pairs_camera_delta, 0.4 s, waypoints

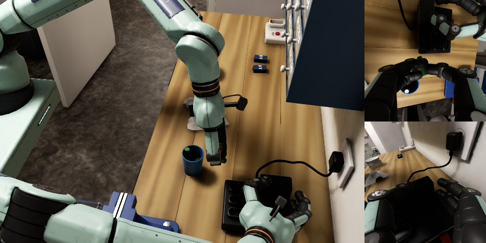R 230 166 852, 44 -34 83, 82 52 -22, 55, tips 0 -39 176, 15 38 178, -15 38 178. L 84 87 880, 17 86 47, -10 49 -86, 0, tips 0 11 158, 15 -3 159, -15 -17 161. Camera 805, -1 -70 -72

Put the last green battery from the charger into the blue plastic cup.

R: position x=-4 y=+4 z=+12 rotation rx=-1.7 ry=+0.1 rz=-0.6 grip=+4 thumb thumb_x=+0 thumb_y=-4 thumb_z=+1 index index_x=+0 index_y=+0 index_z=+0 middle middle_x=+0 middle_y=+0 middle_z=+0 | L: position x=-21 y=-20 z=+8 rotation rx=-6.6 ry=-15.2 rz=-0.1 thumb thumb_x=+0 thumb_y=-4 thumb_z=-2 index index_x=+0 index_y=+1 index_z=+0 middle middle_x=+0 middle_y=+5 middle_z=-2
